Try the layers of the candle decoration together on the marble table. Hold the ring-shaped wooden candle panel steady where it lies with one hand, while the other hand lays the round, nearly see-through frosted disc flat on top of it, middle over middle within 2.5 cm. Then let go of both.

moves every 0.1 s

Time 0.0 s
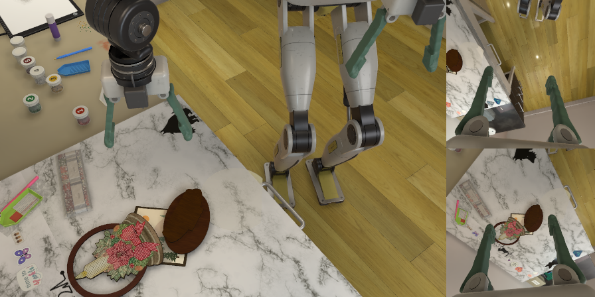C552 R469651374500600500599500512124e436544433 L575628395500600500599500512124e645532411

hold
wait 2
R500501499499498500500 L501500500
R500502498498496501494 L502501500
R501504497497494501500 L503502499500499501500
R501505495496491501494 L505502498501498501492
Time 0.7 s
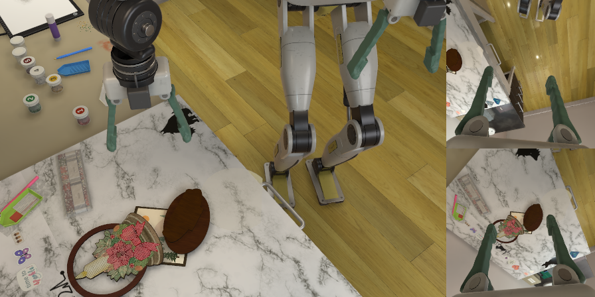C552 R469652373499600497598501519115e436544434 L576629395499600500599501513124e646532411

R501507494495487502500 L507503497501498502500
R501508492493485503494 L509505497501497502480
R502509491492483503500 L512507497502496503500
R502508491492483503493 L513508496502495504489
R502509491492483502500 L513509495502495504500
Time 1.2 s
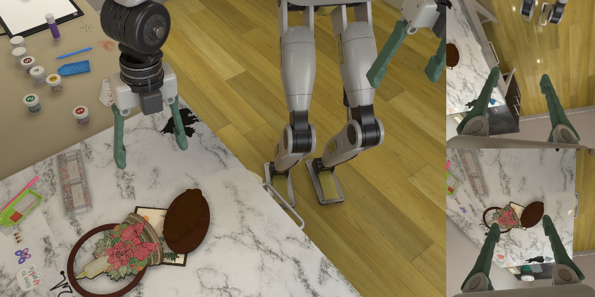C552 R470656369497599483588510546100e433547435 L582632393494600503598506520095e655536408

R501509491492483502494 L512510494502494504491
R501509492492483503500 L510511494503493505500
R502509492493483503494 L508512495503493505491
R503509491493483503500 L507512494502493505500
R502509491492483503493 L506513495502493505492
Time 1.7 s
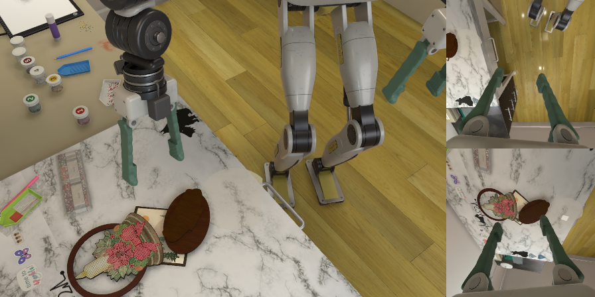C552 R471661364500595469569522569087e429555439 L587638390484599505594513533077e668544404

R502509491492483502500 L504513495503493506500
R502509491492483502494 L504513495503493505491
R502509491492483503500 L504513494503493505500
R503509492492483503494 L503514495503493505491
R503509493492483503500 L504514495502493506500
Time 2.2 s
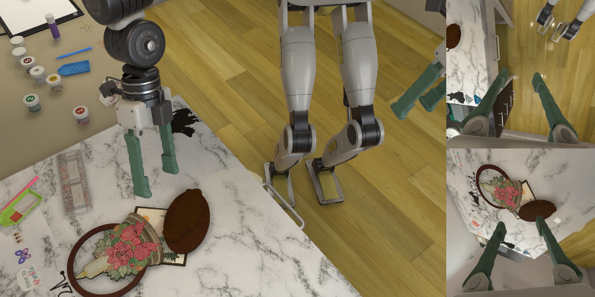C552 R472666360508590457543536583072e423568445 L589645388474596508587520545057e678553401

R505508493492483502495e490530518 L504513495502493506492
R508508495492483502500e494520514 L504512494503493505500
R512508498492483503495e497506510 L503513494503493505492
R517508501492482503500e500498504 L504514494502493505500
R520507503492482503496 L504513495502493506491
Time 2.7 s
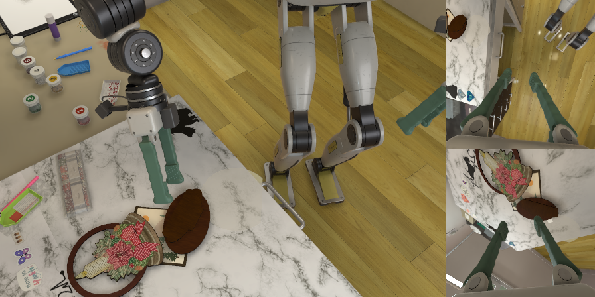C552 R478671359519584449513549586060e420576452 L591652385463593508578526557040e687563401

R522507504492483503500 L504512495503492506500
R523508505493483502495 L503513495503493505492
R524507505493483502500 L503513494502493505500
R523507505492483502496 L503513494502493506491
R523507506492483503500 L504513495503493506500
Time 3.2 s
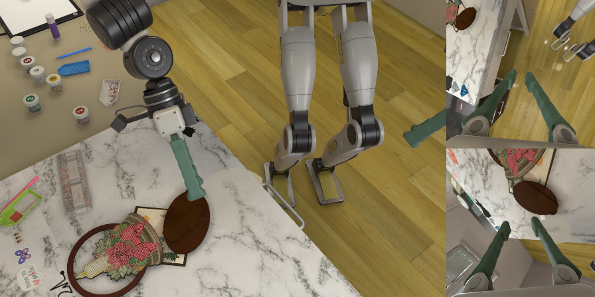C552 R490675362532578446484561578050e419578452 L593659382453588507566530568020e696573402

R523507506492482503496 L504513495503493505492
R524508506492482502500 L504513494503493505500
R523508506493483502495 L503513494502493505494
R522509506493484502500 L503512495502493505500
R521509505493484502500 L503510496502493505493
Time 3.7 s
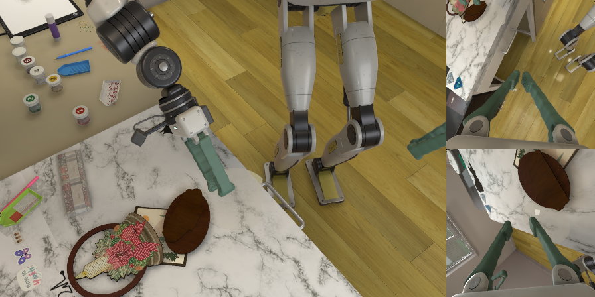C552 R503679365546572448459569559041e419586452 L594666379444583504554532578003e704583404

R518512505494486502500 L504510496502494504500
R513514503495490502500 L502508496502496504500
R508516503497494501500 L502506497501497503500
R505517502499497500500 L501505498501497502500
R502514501500498500500 L501503499
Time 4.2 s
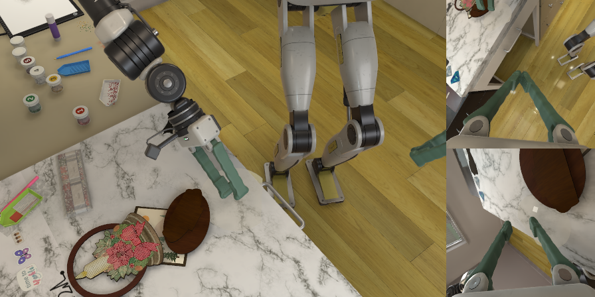C552 R508687367552570450450572549041e419598453 L596670378440580502547533582000e708589407

R500510500 L501502499500499501500
R500506500
R500503500 L500501500
hold
hold
R500501500
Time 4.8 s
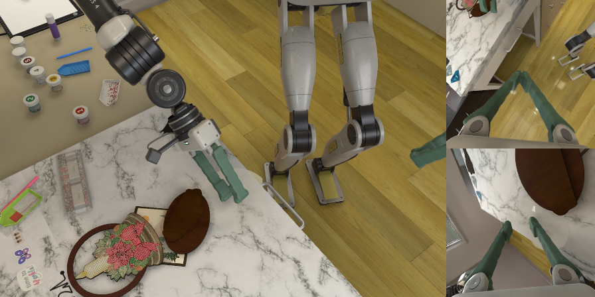C552 R508689367552570451450572549041e419601453 L596670377439579502546533582000e709590407

R500504500
R500507500
R500507500
R500506500
R500506500
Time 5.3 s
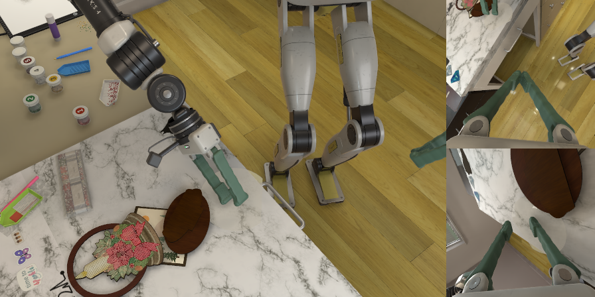C552 R508692366552570450450572548041e420604454 L596670377439579502546533582000e709590407

R500506500
R499506501
R499506503
R497506508
R495506514
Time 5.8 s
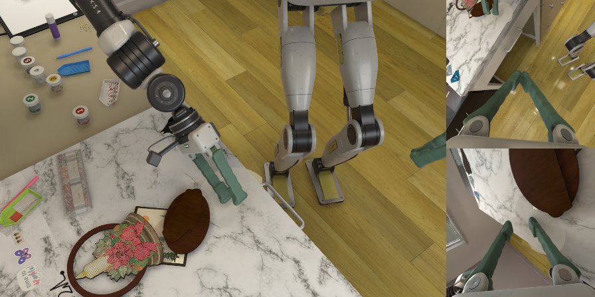C552 R508692368552569450450572548039e420603454 L596670377439579502546533582000e709590407

R493506519
R492505523
R491505524
R491505525
R491505525
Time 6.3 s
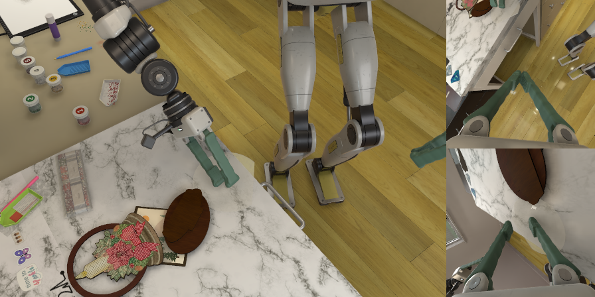C552 R503692379552569450450572548039e419588453 L596670377439579502546533582000e709590407

R491505525
R491505524
R491505525
R491505525
R491505523
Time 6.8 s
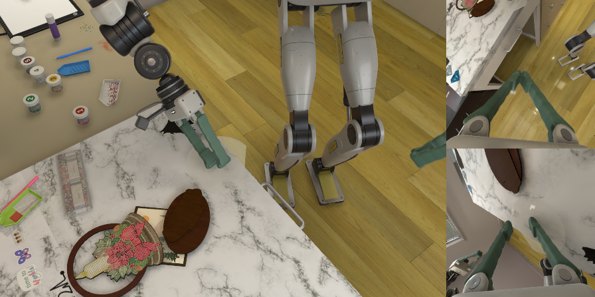C552 R499692391552569450450572548039e420576450 L596670377439579502546533582000e709590407

R492505520
R494504516
R496504510
R498505505
hold
hold
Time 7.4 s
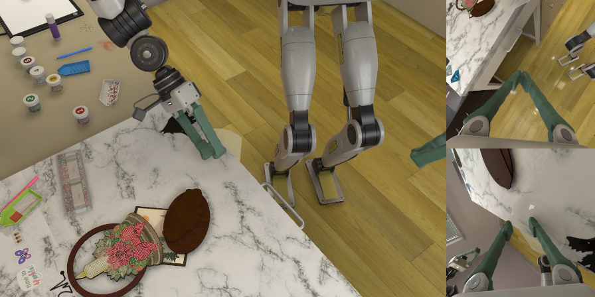C552 R497692396552569450450572548039e420573449 L596670377439579502546533582000e709590407

R499501502
R499497502
R499494500
R497492496
R492488489499501500500
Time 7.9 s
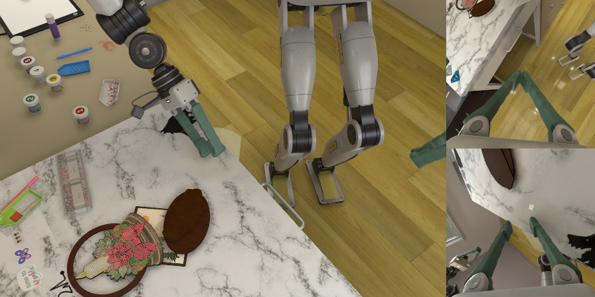C552 R496690396552570451450572549041e421569448 L596670377439579502546533582000e709590407

R486486481499503499500
R478486472499505499500
R473488465498506499500
R470491461498508498500
R469495460498509498500
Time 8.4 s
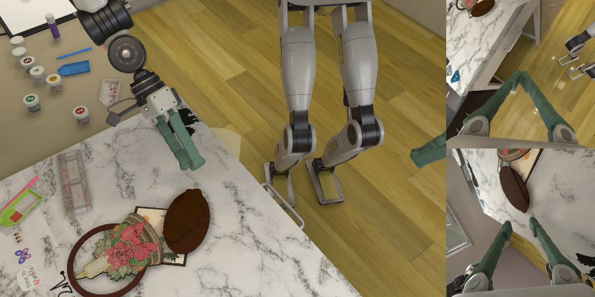C552 R485684380548568444456574551041e423563448 L596670377439579502546533582000e709590407

R470499461498509499500
R472502464498508499500
R476506469498506499500
R480510474
R485511482499502500500
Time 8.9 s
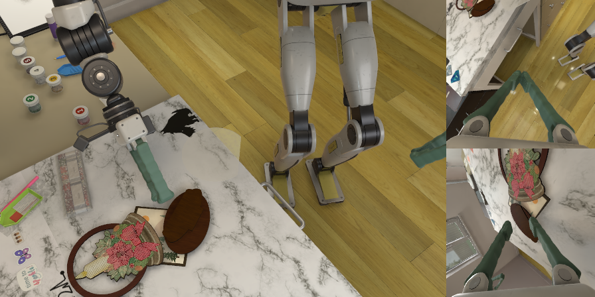C552 R471686362543565437464576554041e421571449 L596670377439579502546533582000e709590407

R490509488
R495505494
R498503497
hold
hold
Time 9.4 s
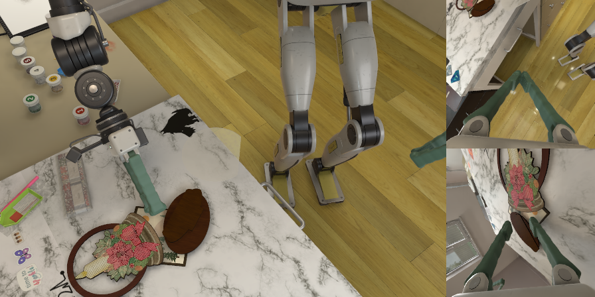C552 R468688358542564436465577554041e420576450 L596670377439579502546533582000e709590407

hold
R500502500
R500506500
R500509500
R500509500
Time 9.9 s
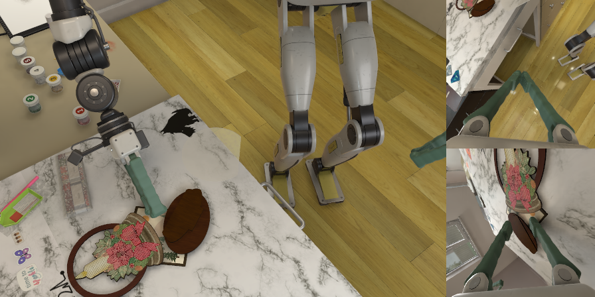C552 R468691358542564436465577554041e419579451 L596670377439579502546533582000e709590407

R500508500
R500507501
hold
R500506501
R503505500
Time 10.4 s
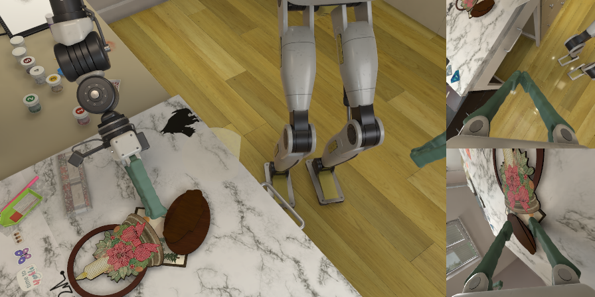C552 R469691358542564436464577553039e419581451 L596670377439579502546533582000e709590407

R508505499
R514505498
R519505498
R519505498
R517505499
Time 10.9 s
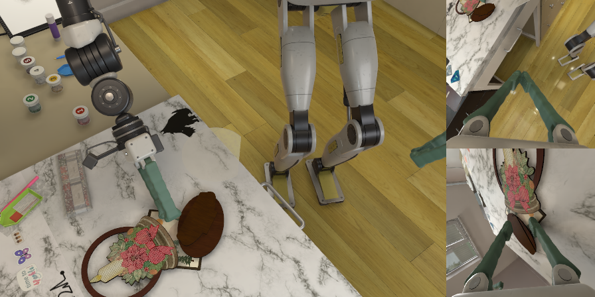C552 R476691357542564436464577553039e419585452 L596670377439579502546533582000e709590407

R512505500
R507505500
hold
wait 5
R501505501
R505505501
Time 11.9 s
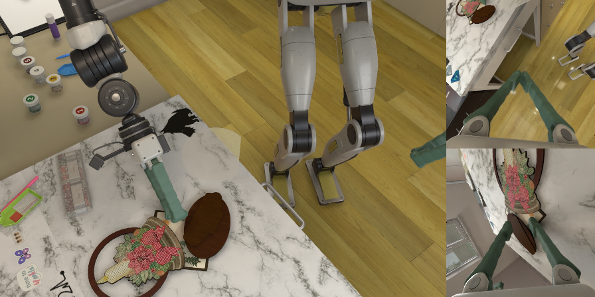C552 R479691356542564436464577553039e419587452 L596670377439579502546533582000e709590407

R510505501
R515505501
R520505501
R523505502
R524505503
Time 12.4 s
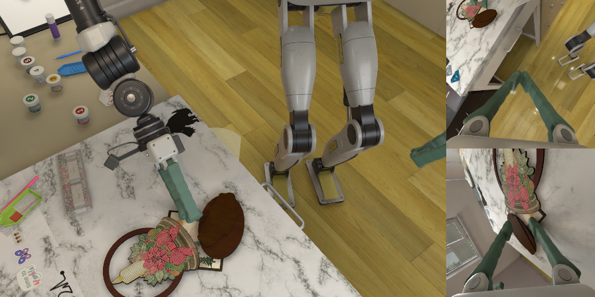C552 R487691356542564436464577553039e419594454 L596670377439579502546533582000e709590407

R525505503
R525505504
R525505505
R525505505
R522505505
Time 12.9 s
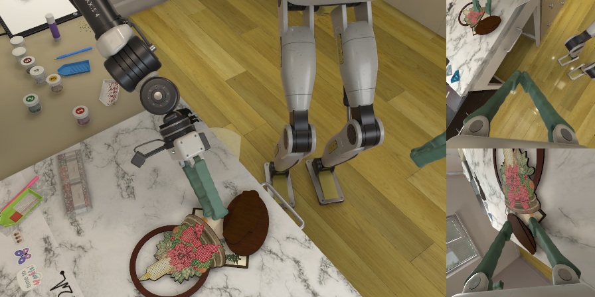C552 R500691358542564436464577553039e420604455 L596670377439579502546533582000e709590407

R518505504
R512505503
R507505502
R503505502
hold
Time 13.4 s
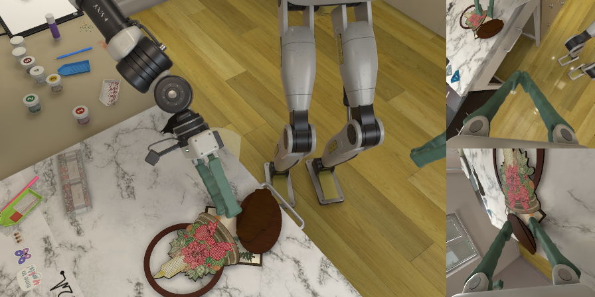C552 R505691359542564436464577553039e421609456 L596670377439579502546533582000e709590407

hold
R501501502
R501497502
R500493504500501500500
R500489508499502500500
R502487519496505499500
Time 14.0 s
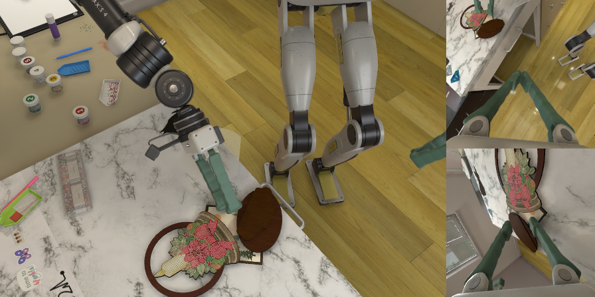C552 R505689361541564435465577554041e420605455 L596670377439579502546533582000e709590407

R503487528494508498500
R503491533493510498500
R502494532492511498500
R502497531491512498500
R501499532491512498500
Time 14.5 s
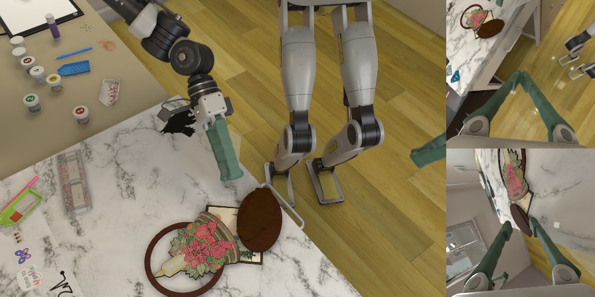C552 R507684377531554422477584549041e419606462 L596670377439579502546533582000e709590407

R501500533491513499500e516562550
R501500533490513499500
R501500533490514499500
R501500535490514498500
R501500537490515498500
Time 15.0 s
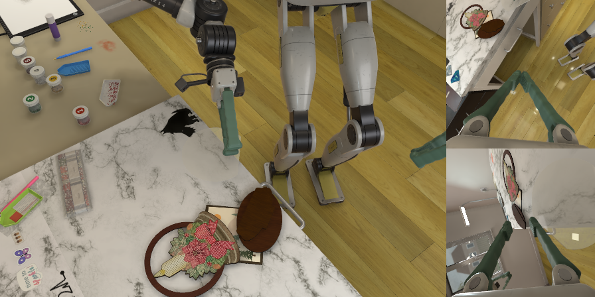C552 R507684395513540409490592539041e431635492 L596670377439579502546533582000e709590407

R501500539489515498500
R502500540489515498500
R502501541489515498500
R502505539491512499500e547504554
R502510535492509500500e540498545
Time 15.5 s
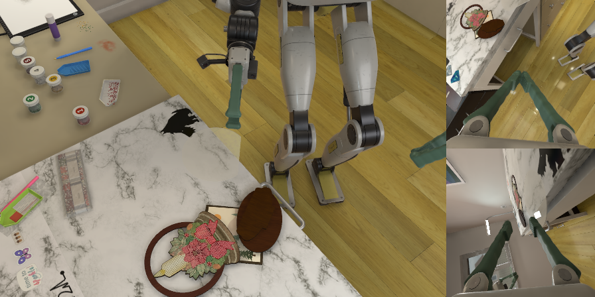C552 R507685416489522403502597522041e455644524 L596670377439579502546533582000e709590407

R501517524493505500500e527502524
R500522511493502500500
R498520496495500501500
R497513486497500501500
R497507482498500500500
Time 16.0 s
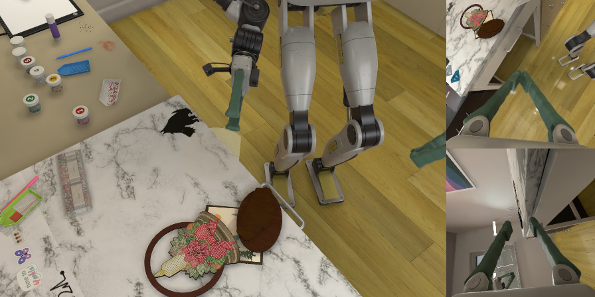C552 R507694420485512402501599511041e464648528 L596670377439579502546533582000e709590407

R497502483
R498500488
R499500494
hold
hold
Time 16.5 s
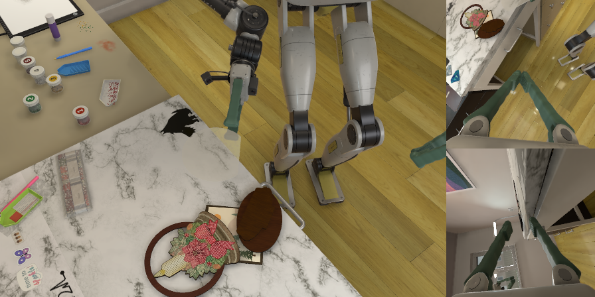C552 R506694415485511402502599511041e464651526 L596670377439579502546533582000e709590407

R500500500501500500460
hold
R500500500500500500500
hold
hold
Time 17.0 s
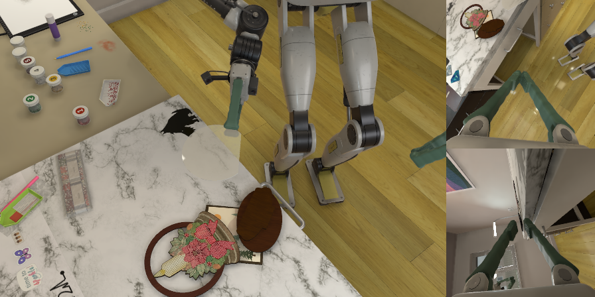C552 R506694415485511402502599511008e464651526 L596670377439579502546533582000e709590407

hold
hold
hold
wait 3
R500498500
R500493500
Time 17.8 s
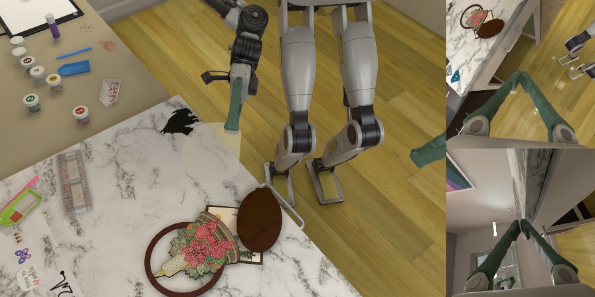C552 R506694415485511402502599511000e464651526 L596670377439579502546533582000e709590407

R500485500
R500478500
R500481500
R500489500
R500496500
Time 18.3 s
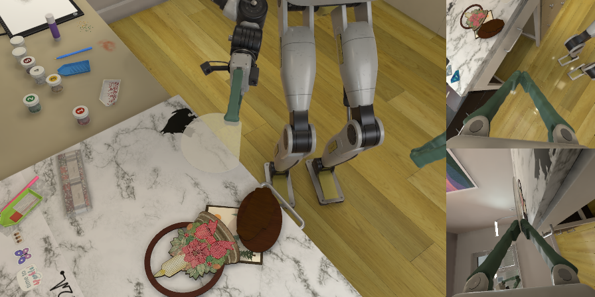C552 R506686415485512402502599511000e461648527 L596670377439579502546533582000e709590407

hold
hold
R500499499 L499500500500499500500
L496501498501498501500
R499498497 L487502495502496503500e493505496
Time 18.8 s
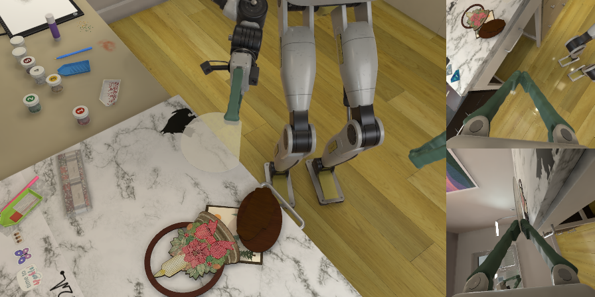C552 R506685415485511402502599511000e461648527 L595670377438579501544533584000e709591407

R498497494501499500500 L478504492503493505500e492511496
R496495487502498500500 L467506488504490508500e488521495
R495493482502498500500 L460507484505487510500e484528494
R493490475503497500500 L456508483506486511500e480531494
R491487469504497500500 L455508482506485511500
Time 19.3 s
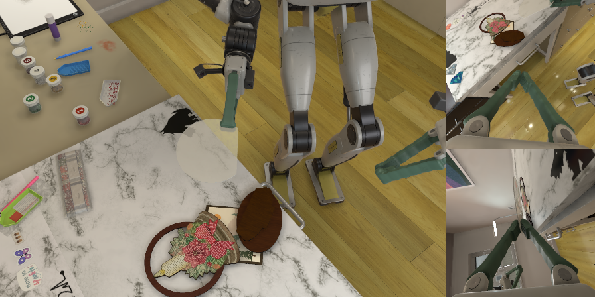C552 R503681405488515402501599515000e456648521 L575674369427568494521530593000e701602404

R490488465505496500500e476500470 L455507482505484512500
R490490462505496500500e474500465 L455508483505484512500
R489492460505496500500 L456508482505485511500
R488495459506496499500 L456507481505485511500
R488498459506495499500 L455508482506484512500
